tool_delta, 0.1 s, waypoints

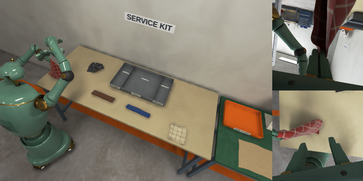R -606 938 1072, -5 97 24, 99 8 -10, 47. L -738 1021 1120, 80 19 -57, 58 -1 81, 2. Base. Camera 1287, 5 78 62, 100 -7 0

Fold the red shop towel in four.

R490517524516505480503 L484498488492513500498 B500500500
